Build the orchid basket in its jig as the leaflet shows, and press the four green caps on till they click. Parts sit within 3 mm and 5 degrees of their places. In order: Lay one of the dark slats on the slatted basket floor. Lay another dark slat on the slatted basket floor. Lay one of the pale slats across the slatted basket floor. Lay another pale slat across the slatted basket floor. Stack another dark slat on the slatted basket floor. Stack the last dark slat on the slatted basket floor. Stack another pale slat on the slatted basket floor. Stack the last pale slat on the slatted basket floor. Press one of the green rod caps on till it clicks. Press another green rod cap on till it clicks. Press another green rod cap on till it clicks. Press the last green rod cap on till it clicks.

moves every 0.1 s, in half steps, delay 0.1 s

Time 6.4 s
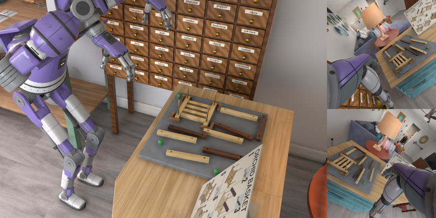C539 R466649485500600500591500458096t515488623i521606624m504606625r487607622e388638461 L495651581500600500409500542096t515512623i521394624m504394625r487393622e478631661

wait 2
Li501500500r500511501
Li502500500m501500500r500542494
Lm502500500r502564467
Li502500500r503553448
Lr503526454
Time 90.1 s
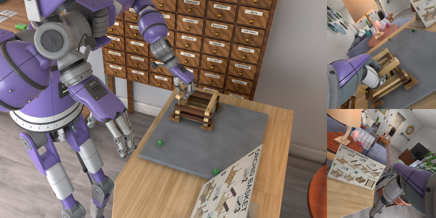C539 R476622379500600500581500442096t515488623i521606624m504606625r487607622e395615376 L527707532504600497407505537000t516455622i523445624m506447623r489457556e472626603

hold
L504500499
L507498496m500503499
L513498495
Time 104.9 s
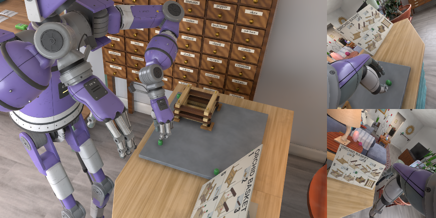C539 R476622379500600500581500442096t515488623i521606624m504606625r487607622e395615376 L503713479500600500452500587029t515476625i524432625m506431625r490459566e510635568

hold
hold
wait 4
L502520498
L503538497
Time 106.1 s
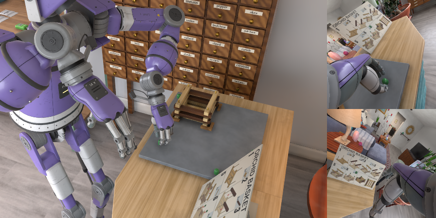C539 R476622379500600500581500442096t515488623i521606624m504606625r487607622e395615376 L503721478500600500451500587029t515476625i524432625m506431625r490459566e510640565

hold
hold
hold
Lt500494500i500505500m500505500
hold
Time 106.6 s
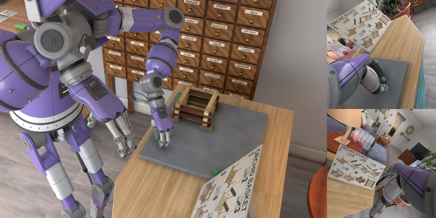C539 R476622379500600500581500442096t515488623i521606624m504606625r487607622e395615376 L503722478500600500451500587029t515476625i524432625m506431625r490459566e510640565

Lt500494500m500505500
Lt500495500i500505500m500505500
Lt500495500i500505500m500505500
Lt500495500i500505500m500505500
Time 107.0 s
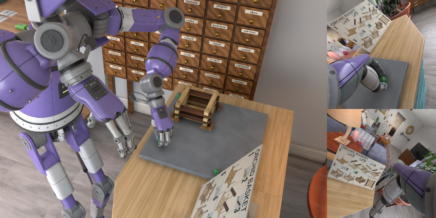C539 R476622379500600500581500442096t515488623i521606624m504606625r487607622e395615376 L503722478500600500451500587015t515468625i524438625m506438626r490459566e510640565

Lt500499500i500505500
Lt500495499i500502500m500502499
Lt501487496i499505498m500505497r500500498
Lt502479493i498507497m499508496r500500497
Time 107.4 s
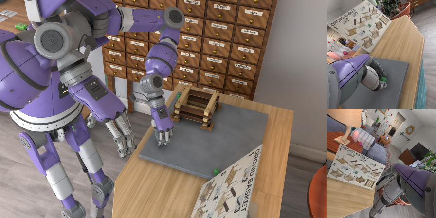C539 R476622379500600500581500442096t515488623i521606624m504606625r487607622e395615376 L503722478500600500451500587011t515467625i524441626m507440626r490459566e510640565

L503486505t502478491i498509496m499510495
L507460513t502479492i498510496r500500497
L516444537m500511495r500500497
L530442571t501481493i498511496
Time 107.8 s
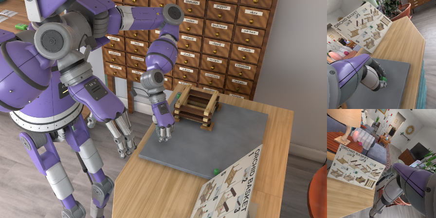C539 R476622379500600500581500442096t515488623i521606624m504606625r487607622e395615376 L505715482500600500451500587009t516465624i524441625m506440625r490459562e508636572

L541444591r500500497
L543444599500500502500
L545446601r500499497
L544446599
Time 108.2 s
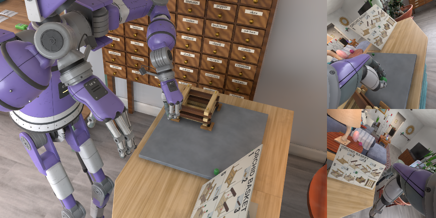C539 R476622379500600500581500442096t515488623i521606624m504606625r487607622e395615376 L513704501500600500451500587009t516465624i524441625m507440625r490459559e494630589

L540452587e412498556
L532464571m499510496r500499498e434500537
L520480545
L509492521
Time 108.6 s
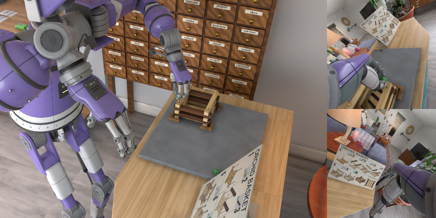C539 R476622379500600500581500442096t515488623i521606624m504606625r487607622e395615376 L521694519500600500451500587009t515465624i524441625m506440625r490458556e473628602

hold
L500500500
hold
hold
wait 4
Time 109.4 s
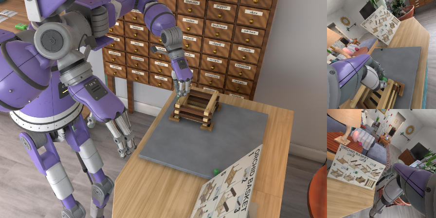C539 R476622379500600500581500442096t515488623i521606624m504606625r487607622e395615376 L521694519500600500451500587009t515465624i524441625m506440625r490458556e473628603

L500512500500500498500
L498524500499500496500
L498526500499500496500
L500520500
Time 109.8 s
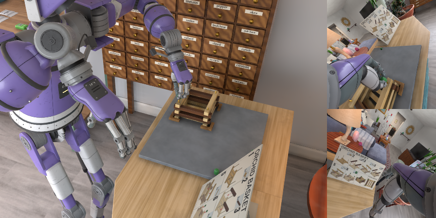C539 R476622379500600500581500442096t515488623i521606624m504606625r487607622e395615376 L521698519502600500451501587009t515465624i524441625m506440625r490458556e473628602

L500516500
L500516500
L500516500
L500516500
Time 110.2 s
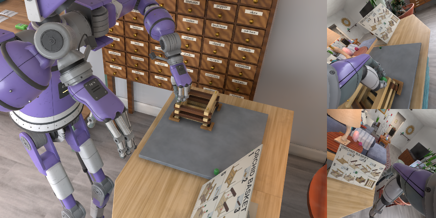C539 R476622379500600500581500442096t515488623i521606624m504606625r487607622e395615376 L521701519502600500451501587009t515465624i524441625m506440625r490458556e475628602

L500514500
L500514502
L500514502
L500516502
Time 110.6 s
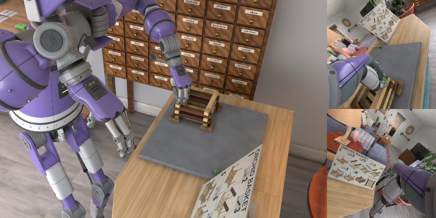C539 R475622379500600500581500442096t515488623i521606624m504606625r487607622e395615376 L521702519503600499451502587009t515465624i524442625m506441625r490458556e475628602

hold
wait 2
L500506502t501490497i499504499m500504499
L500502502t501500500i500501500m500501500
Lt500501500i500499500m500499500
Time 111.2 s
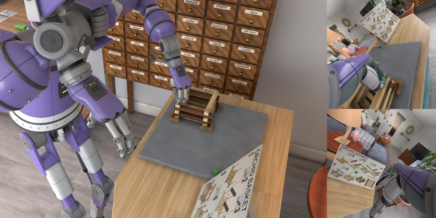C539 R475622379500600500581500442096t515488623i521606624m504606625r487607622e395615376 L521703519502600500451502587009t515466624i524442625m506441625r490458556e475628601

L500502502t500501500i500499500m500498500
L500498502t500501500i500498500m500498500
L500492500t500502500i500497500m500497500
L500482500t500508500i500491500m500492500r500501504
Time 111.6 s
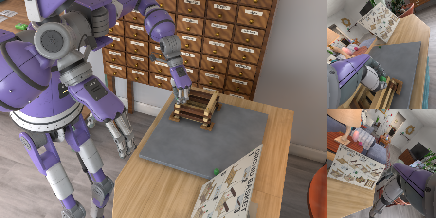C539 R476622379500600500581500442096t515488623i521606624m504606625r487607622e395615376 L521703519502600500451501587013t515468625i524440625m506439625r490458556e475628602

L503470495i499490500m500491500r500502506
L513468468i500494500m500494500r500503506
L527476437r500501506
L539496409
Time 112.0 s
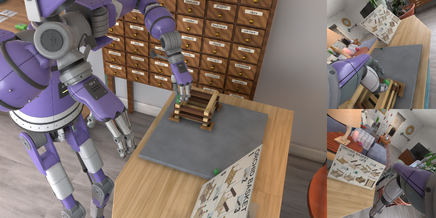C539 R475622380500600500581500442096t515488623i521606624m504606625r487607622e395615376 L523697515502600500451501587029t515475625i524431625m506431625r490460562e481628599

L546514393r500499503
L547524387r500500502
L547528387500500500500e595502395
L547530387
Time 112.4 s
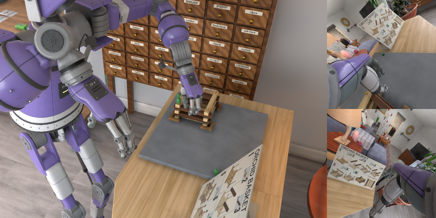C539 R476622379500600500581500442096t515488623i521606624m504606625r487607622e395615376 L533700492501600500451501587029t515475624i524431625m506431625r490460566e503629579

L549528387498500500500
L546532385
L549530387
L548530391e533514382
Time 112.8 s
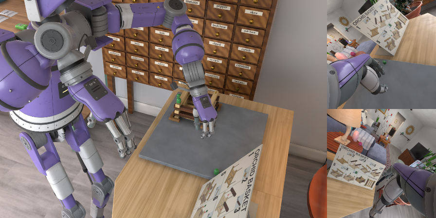C539 R476622379500600500581500442096t515488623i521606624m504606625r487607622e395615376 L542705471500600500452500588029t515476625i524431625m506431625r490460566e514631560

L544528394500500500500
L539524409
L528518434
L517510466
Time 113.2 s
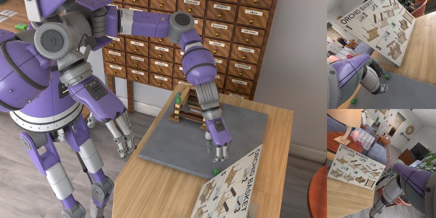C539 R476622379500600500581500442096t515488623i521606624m504606625r487607622e395615376 L552712447499600500452499588029t515476625i524431625m506431625r490460566e519635532

hold
L502502502
hold
hold
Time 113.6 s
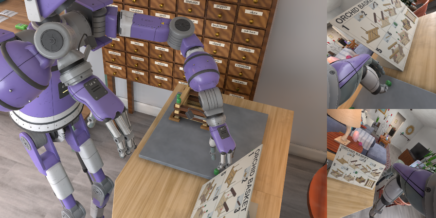C539 R476622379500600500581500442096t515488623i521606624m504606625r487607622e395615376 L553712444500600500452500587029t515476625i524431625m506431625r490460566e519636531

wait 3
L500500500
hold
hold
L502518498
L503536495
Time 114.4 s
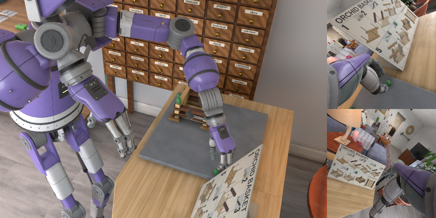C539 R476622379500600500581500442096t515488623i521606624m504606625r487607622e395615376 L553712444500600500452500587029t515476625i524431625m506431625r490460566e519636531

L503540497
L502530498
L500522500
L500516500
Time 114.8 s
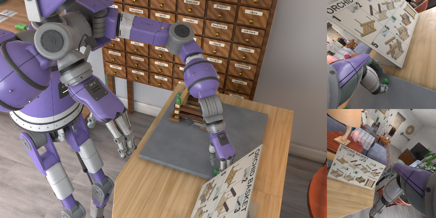C539 R476622379500600500581500442096t515488623i521606624m504606625r487607622e395615376 L554720443500600500452500588029t515476625i524431625m506431625r490460566e518641528

hold
hold
hold
Lt500497500i500502500m500502500
Lt500494500i500504500m500504500
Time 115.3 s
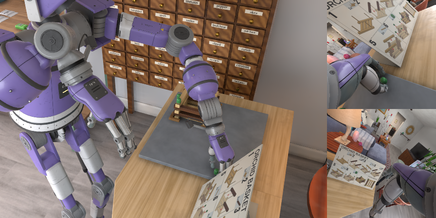C539 R476622379500600500581500442096t515488623i521606624m504606625r487607622e395615376 L554722443500600500452500588029t515475625i524432625m506431625r490460566e518641527

Lm500504500
Lt500495500i500504500m500504500
Lt500496500i500504500m500505500
Lt500496500i500504500
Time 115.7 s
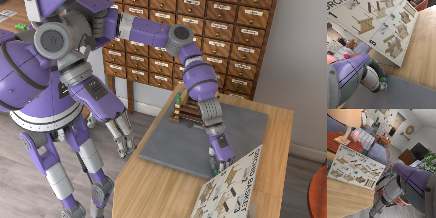C539 R476622379500600500581500442096t515488623i521606624m504606625r487607622e395615376 L554722443500600500452500588017t515469625i524436625m506436625r490460566e518641527

Lt500495500i500504500m500505500
Lt500495500i500504500m500505500
Lt500499500i499500500m501500500
Lt501492497i499503499m500503498r500500499
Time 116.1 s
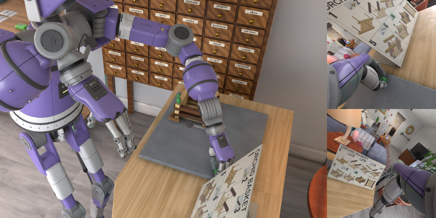C539 R476622379500600500581500442096t515488623i521606624m504606625r487607622e395615376 L554722443500600500452500587012t515467625i524439626m506440626r490460566e518641527

Lt501484494i498506498m500506497r500500497
Lt502479492i499509497m499509496
L500496502t502481493m499509496r500500497
L500478508i498510496m499510495r500500497
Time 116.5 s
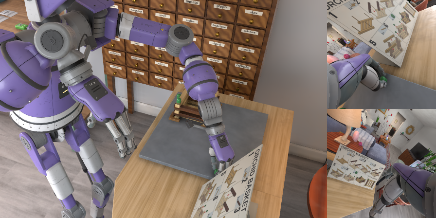C539 R476622379500600500581500442096t515488623i521606624m504606625r487607622e395615376 L554722443500600500452500588009t515464624i524439625m506439625r490460563e518641527

L498456519e507468529
L497452552m500510496r500500497e505462560
L496458585e499466588
L496462603i499510497r500499497
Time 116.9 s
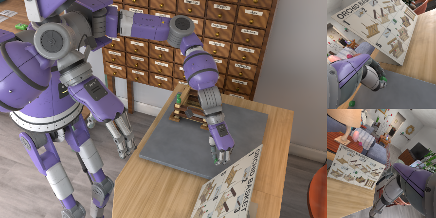C539 R476622379500600500581500442096t515488623i521606624m504606625r487607622e395615376 L553713451501600500452500587009t515464624i523439625m506440625r490460560e519636535

L495464608
L493466606
L493464608t501482493r500499498
L494464610
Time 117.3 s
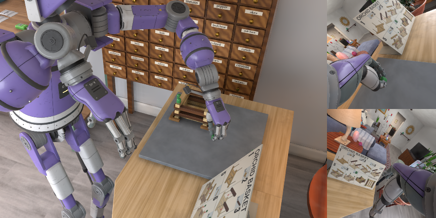C539 R476622379500600500581500442096t515488623i521606624m504606625r487607622e395615376 L552704477501600500451501587009t515464624i524440625m506440625r490459557e513630563

L495464608
L495466606r499498499
L496466601
L496472585
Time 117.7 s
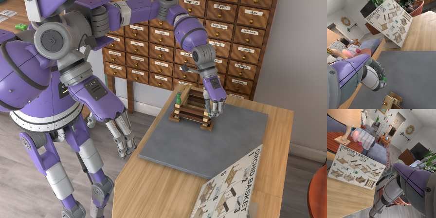C539 R476622379500600500581500442096t515488623i521606624m504606625r487607622e395615376 L551697500501600500451501587009t515464624i524440625m506440625r490457555e501628581

L497480562
L497490531
hold
hold
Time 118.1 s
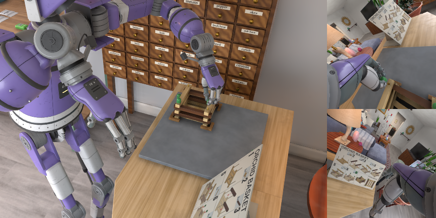C539 R476622379500600500581500442096t515488623i521606624m504606625r487607622e395615376 L550694508500600500452500587009t515464624i524440625m506440625r489456555e496628587

L502500500
hold
hold
hold
hold
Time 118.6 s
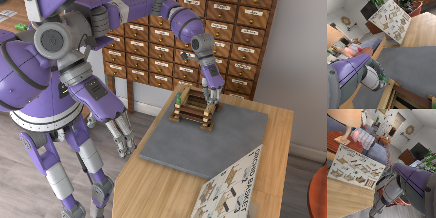C539 R476622379500600500581500442096t515488623i521606624m504606625r487607622e395615376 L550694508500600500452500587009t515464624i524440625m506440625r489456555e496628587

hold
L498512502498500498500
L498524502496500499500
L498526502
L500522500
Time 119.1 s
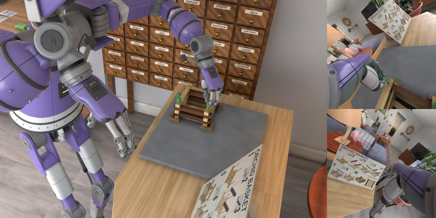C539 R476622379500600500581500442096t515488623i521606624m504606625r487607622e395615376 L550698508501600498452502587009t515464624i524440625m506440625r489456555e496628587

L500518500
L500516500
L500514500
L500516500
